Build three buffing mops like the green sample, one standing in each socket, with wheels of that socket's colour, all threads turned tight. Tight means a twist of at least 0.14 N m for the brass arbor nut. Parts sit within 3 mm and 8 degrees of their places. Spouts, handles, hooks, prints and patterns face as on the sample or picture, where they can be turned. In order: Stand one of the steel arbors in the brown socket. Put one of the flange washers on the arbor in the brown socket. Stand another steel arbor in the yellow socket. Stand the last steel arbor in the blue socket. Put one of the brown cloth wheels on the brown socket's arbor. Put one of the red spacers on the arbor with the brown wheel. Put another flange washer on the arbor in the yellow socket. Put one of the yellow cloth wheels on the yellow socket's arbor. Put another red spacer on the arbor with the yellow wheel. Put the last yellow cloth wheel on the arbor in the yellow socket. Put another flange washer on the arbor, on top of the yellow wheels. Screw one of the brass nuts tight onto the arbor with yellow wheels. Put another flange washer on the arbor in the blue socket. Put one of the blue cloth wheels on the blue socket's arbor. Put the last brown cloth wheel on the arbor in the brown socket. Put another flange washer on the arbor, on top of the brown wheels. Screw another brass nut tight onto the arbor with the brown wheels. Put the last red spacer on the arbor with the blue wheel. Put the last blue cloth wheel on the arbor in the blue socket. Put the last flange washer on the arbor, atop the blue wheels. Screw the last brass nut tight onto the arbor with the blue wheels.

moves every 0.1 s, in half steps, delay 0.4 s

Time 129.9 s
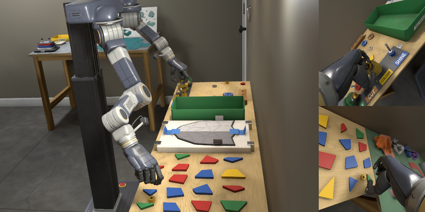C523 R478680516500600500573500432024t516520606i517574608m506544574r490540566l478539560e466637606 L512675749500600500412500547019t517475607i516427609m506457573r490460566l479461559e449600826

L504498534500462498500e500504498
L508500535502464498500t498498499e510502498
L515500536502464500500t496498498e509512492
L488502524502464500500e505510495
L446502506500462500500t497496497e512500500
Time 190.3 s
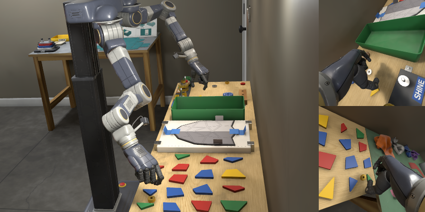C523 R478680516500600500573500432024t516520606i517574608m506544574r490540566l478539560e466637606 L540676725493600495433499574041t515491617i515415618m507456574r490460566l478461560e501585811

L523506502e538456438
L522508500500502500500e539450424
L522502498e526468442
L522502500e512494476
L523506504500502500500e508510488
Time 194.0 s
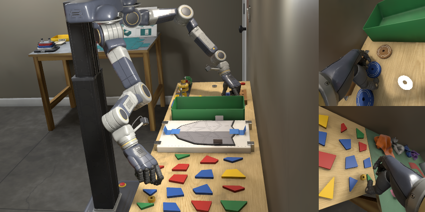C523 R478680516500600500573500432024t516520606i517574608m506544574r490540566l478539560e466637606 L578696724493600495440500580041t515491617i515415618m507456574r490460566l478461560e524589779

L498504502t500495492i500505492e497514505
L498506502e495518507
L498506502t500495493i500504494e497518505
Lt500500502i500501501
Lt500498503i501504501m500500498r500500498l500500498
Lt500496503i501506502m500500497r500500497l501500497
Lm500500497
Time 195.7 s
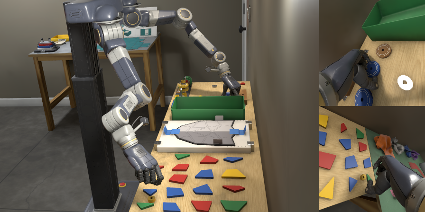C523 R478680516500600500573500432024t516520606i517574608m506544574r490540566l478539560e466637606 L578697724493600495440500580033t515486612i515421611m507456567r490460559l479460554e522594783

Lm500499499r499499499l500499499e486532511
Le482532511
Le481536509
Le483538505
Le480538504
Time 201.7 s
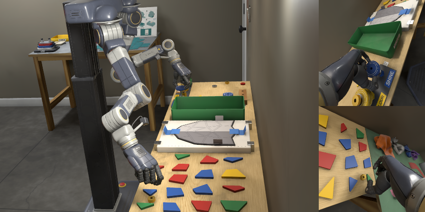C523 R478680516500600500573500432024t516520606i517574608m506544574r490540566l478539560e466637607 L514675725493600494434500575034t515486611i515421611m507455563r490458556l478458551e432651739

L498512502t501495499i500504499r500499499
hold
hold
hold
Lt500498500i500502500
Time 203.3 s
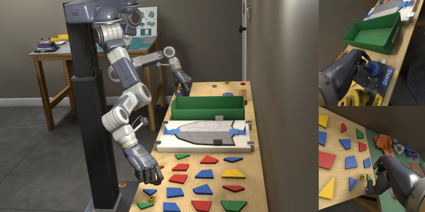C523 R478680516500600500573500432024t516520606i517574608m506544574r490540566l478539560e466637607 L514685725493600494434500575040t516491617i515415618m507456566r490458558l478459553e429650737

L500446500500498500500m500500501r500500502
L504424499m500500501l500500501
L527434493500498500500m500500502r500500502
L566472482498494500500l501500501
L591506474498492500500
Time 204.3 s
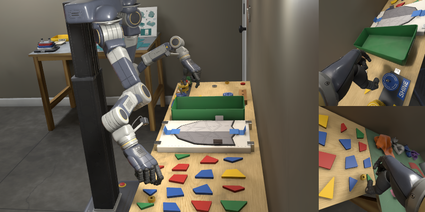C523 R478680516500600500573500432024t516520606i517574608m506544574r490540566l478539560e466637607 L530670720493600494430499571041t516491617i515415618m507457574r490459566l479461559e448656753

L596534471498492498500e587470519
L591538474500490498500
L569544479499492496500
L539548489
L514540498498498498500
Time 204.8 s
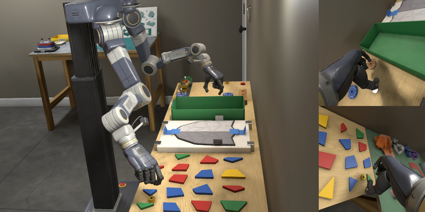C523 R478680516500600500573500432024t516520606i517574608m506544574r490540566l478539560e466637606 L557679711493600494425499566041t516491617i515415618m507457574r490459566l479461559e475652767

L500520502498498498500
L498504502
hold
hold
L498510502
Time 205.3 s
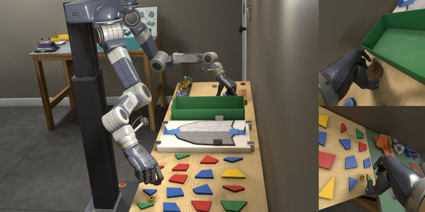C523 R478680516500600500573500432024t516520606i517574608m506544574r490540566l478539560e466637607 L571690707494600493422499562041t516491617i515415618m507457574r490459566l479461559e487647766

L498520502
L498522500
L498518500
L498514502
L500508502
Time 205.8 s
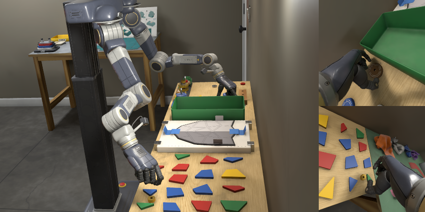C523 R478680516500600500573500432024t516520606i517574608m506544574r490540566l478539560e466637607 L571692707494600493422500562041t516491617i515415618m507457574r490459566l479461559e487647766

hold
Lt499500500
hold
hold
L498504502t499495492i500504492
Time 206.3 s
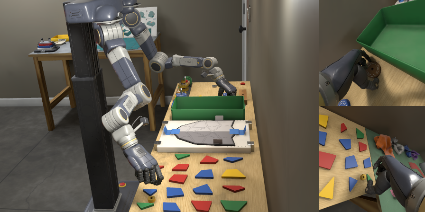C523 R478680516500600500573500432024t516520606i517574608m506544574r490540566l478539560e466637607 L571696706494600493422500562041t516491617i515415618m507457574r490459566l479461559e486648765

L498506502
L498506502t500496493i500504493
L498504502t500499500i500501501
Lt500498503i500504502m500500499r500500499l500500499
Lt501496502i501506501m500500497r500500497l500500497
Lt501495501
Lt501495499i501505498m500500497r500500497
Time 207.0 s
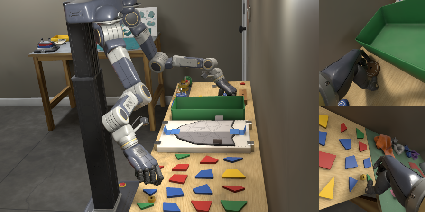C523 R478680516500600500573500432024t516520606i517574608m506544574r490540566l478539560e466637607 L571697707494600493422500562034t515487609i515419610m507457574r490459566l479461559e486648765

Lm500500497r500500497l501499498
Lt500495499m500500497l501499498
L498498500m500500497r500500497l501499498
L498488500m500500497r500500497l500500498
L498476502
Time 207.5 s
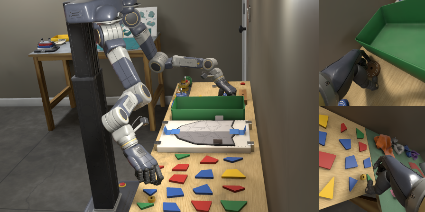C523 R478680516500600500573500432024t516520606i517574608m506544574r490540566l478539560e466637607 L571697707494600493422500562034t515487612i515420612m507457570r490459562l479460556e486648765

L499458504500496500500i500504500m500500497r500499497l500500498
L495444507500492500500
L484438523500488500500
L469440542500486500500i501505499m500499498r500499499l500499499
L454454563500486500500
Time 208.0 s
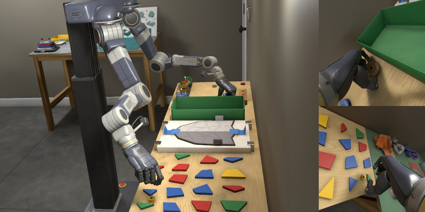C523 R478680516500600500573500432024t516520606i517574608m506544574r490540566l478539560e466637607 L571694707494600493421500562034t515487611i515420611m507456566r490460559l479460553e486648765

L445472577500484500500
L440480582500484502500m500499499r499499499
L440482582500484502500
L440482584500484502500
L440482584500484502500
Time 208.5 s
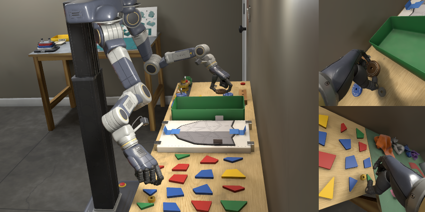C523 R478680516500600500573500432024t516520606i517574608m506544574r490540566l478539560e466637607 L563679717496600492414501551034t515486611i515420612m507456563r490458557l478459551e478651767

L440482582502486502500
L440482582502486500500
L440482584500484500500
L440482584500484502500
L441482582500486502500
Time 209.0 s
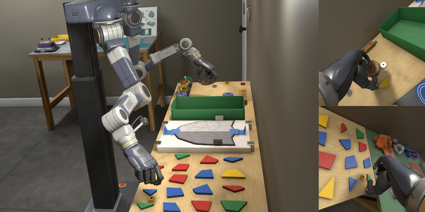C523 R478680516500600500573500432024t516520606i517574608m506544574r490540566l478539560e466637606 L547674740497600491407500537034t515486611i515420612m507455562r490457556l478459551e457656759

L443484579500486502500
L448488572500486502500
L456496561500488500500
L469512544500492500500
L480524526
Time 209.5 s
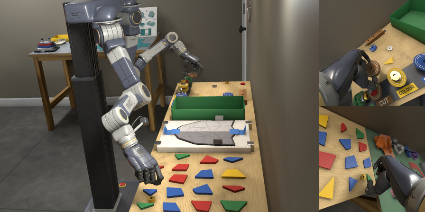C523 R478680516500600500573500432024t516520606i517574608m506544574r490540566l478539560e466637606 L531668762499600491402501522034t515486611i515420612m507455562r490457556l478459551e447655748

L490518514
hold
hold
hold
L500504502
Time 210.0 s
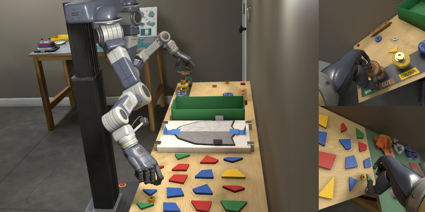C523 R478680516500600500573500432024t516520606i517574608m506544574r490540566l478539560e466637606 L522670774499600491401500514034t515486611i515420612m507455562r490457556l478459551e445655743

L500508502
L498510502
L498510502
L498510502
L498510502
L498506502
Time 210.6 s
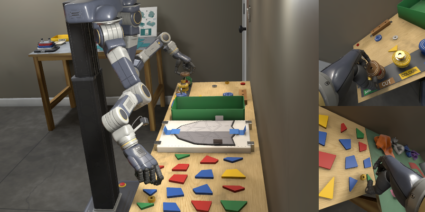C523 R478680516500600500573500432024t516520606i517574608m506544574r490540566l478539560e466637606 L522672774499600491401500515034t515486611i515420612m507455562r490457556l478459551e445655742

L498502502
hold
hold
hold
Lt501495499i500505499
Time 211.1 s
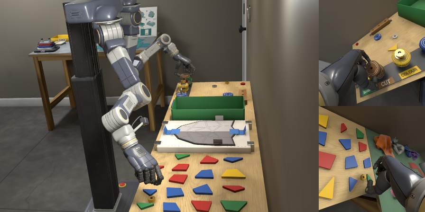C523 R478680516500600500573500432024t516520606i517574608m506544574r490540566l478539560e466637606 L522674774499600491401500515034t515486611i515420612m507455562r490457556l478459551e444654741

L498500502
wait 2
L498512502
L496524503
L496526503
L498520502
L500512502
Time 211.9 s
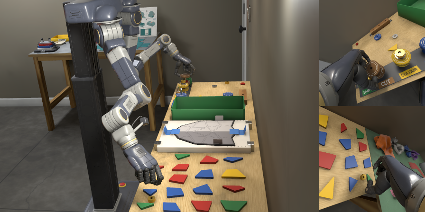C523 R478680516500600500573500432024t516520606i517574608m506544574r490540566l478539560e466637606 L522674774499600491401500515034t515486611i515420612m507455562r490457556l478459551e444654741

hold
hold
hold
Lt500498500i500502500
Lt501500500i500501500
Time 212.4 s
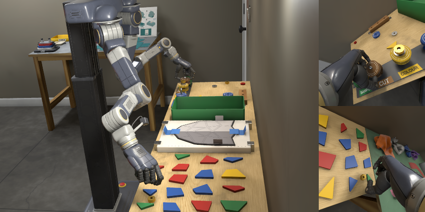C523 R478680516500600500573500432024t516520606i517574608m506544574r490540566l478539560e466637606 L522680774499600491401500514034t516486611i515420612m507455562r490457556l478459551e443654739

Lt500502503i500499503
Lt500502504i500497505
Lt499501504i500497505
Li500498503m500500501r500500501l500500501
Lt500501502m500501505r500501502
Lt500502502i500499501m500502507r500502506l501502505
L498498502m500502507r500501504l500501503
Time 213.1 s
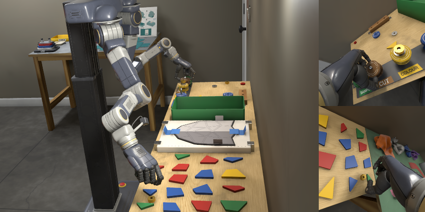C523 R478680516500600500573500432024t516520606i517574608m506544574r490540566l478539560e466637606 L522680774499600491401500515038t516489614i515418615m507455562r490457556l478459551e443654739

L498494502i500499500m500500506l501503504
L498484500m500500505r500500502l501502503
L498472500l501501503
L507458505r500500502
L520442509r500500502
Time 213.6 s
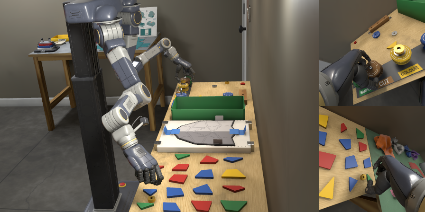C523 R478680516500600500573500432024t516520606i517574608m506544574r490540566l478539560e466637606 L522680774499600491401500515040t515491617i515415618m507457569r490459561l478460555e443654739

L543458515r500500502l500499501
L569498524r500500502
L584530528
L588542527r500501501
L586548525e538494556
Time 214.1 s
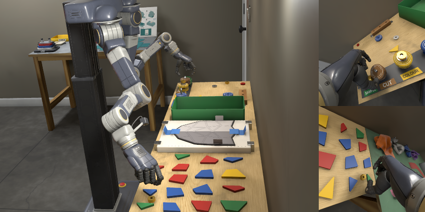C523 R478680516500600500573500432024t516520606i517574608m506544574r490540566l478539560e466637606 L524670775499600492401500515040t515491617i515415618m507457574r490459564l479461558e446655745

L584550526
L578550529
L573552523
L558552518
L535548512
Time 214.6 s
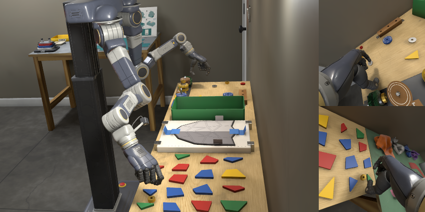C523 R478680516500600500573500432024t516520606i517574608m506544574r490540566l478539560e466637606 L547677781498600491401499515040t515491617i515415618m507457574r490460566l479461559e459655762

L516534507
L504516501
L498504500
hold
hold
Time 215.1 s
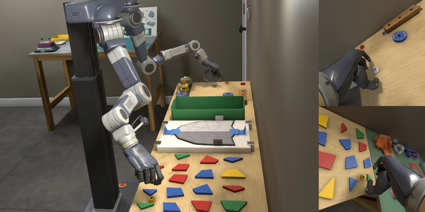C523 R478680516500600500573500432024t516520606i517574608m506544574r490540566l478539560e466637606 L564690787498600491401499515040t515491617i515415618m507457574r490460566l479461559e469652772

L498504502t500494491i501508490
L498508500t501489489i502512490
L498512498t501490491
L498514500t499500500i500499500
L498520502t501491497i501508497m500500498r500499498l500500498
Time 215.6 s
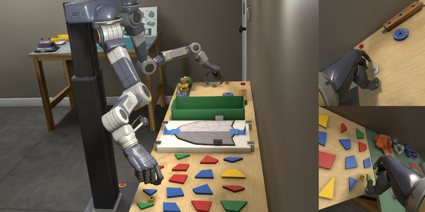C523 R478680516500600500573500432024t516520606i517574608m506544574r490540566l478539560e466637606 L565692787499600491401500515040t515491617i515415618m507457574r490460566l479461559e469652772

L498522502t500499499i500503499m499500500r500499500l501500500
L498516500t501493496i501509496m500500499r500500499l501500499
L498510500t500502500i499497501m500500501r500500501l500500501
hold
Lr500500501
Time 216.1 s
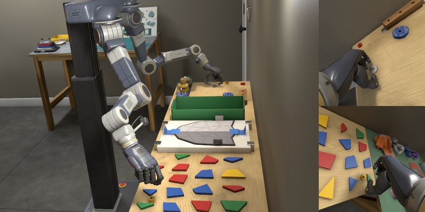C523 R478680516500600500573500432024t516520606i517574608m506544574r490540566l478539560e466637606 L565697787499600491401500515021t516478608i517429608m507457573r490460565l478461558e468652771

Li500499500
hold
Lt501496500i501504500
Lt501495500i501505500
hold
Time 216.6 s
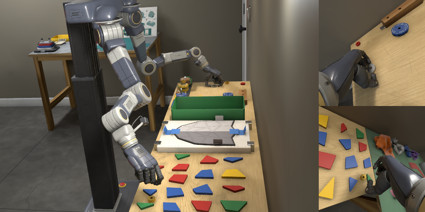C523 R478680516500600500573500432024t516520606i517574608m506544574r490540566l478539560e466637606 L565699787499600491401500515022t516479607i517428608m506457574r490460566l478461559e468652771

Li500505500
Lt500498500i500505500
Lt500501500i499500500
Lt500500499i500501499r500500499
L498500502t500498498i501503498m500500497r500500497l501500497
hold
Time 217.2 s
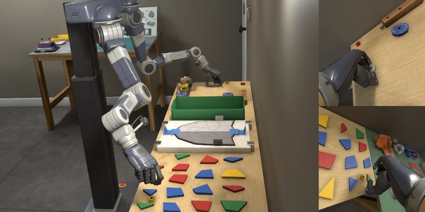C523 R478680516500600500573500432024t516520606i517574608m506544574r490540566l478539560e466637606 L565699787499600491401500515015t517474607i517433608m506457574r490460566l478461559e468652771

Lt500496499i500505499m500500497r500500497
Li500505499m500500497r500500497l501499498
Lm500500497l501499498
Lm500500497r500500497l500500498
Li501505498m500500497l500500498
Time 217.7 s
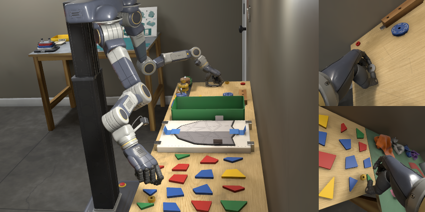C523 R478680516500600500573500432024t516520606i517574608m506544574r490540566l478539560e466637606 L565699787499600491401500515013t517474606i518434607m506457571r490460563l479461557e468652771

Lm500500497r500499497l500500498
L498498500
L496488501m500499498l500499498
L492476499
L481462497m500499498r500499499
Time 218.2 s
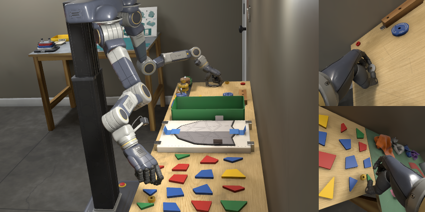C523 R478680516500600500573500432024t516520606i517574608m506544574r490540566l478539560e466637606 L565699787499600491401500515013t517473607i517435608m506457567r490460559l479460554e468652771

L466452492
L445446486
L427444480
L417444478
L415444479
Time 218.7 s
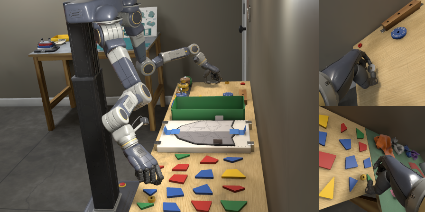C523 R478680516500600500573500432024t516520606i517574608m506544574r490540566l478539560e466637606 L562692786499600492401500514013t517473607i518434608m506455564r490458557l478459551e467653770

L413446477
L413450477
L419462480
L430476482
L449498489
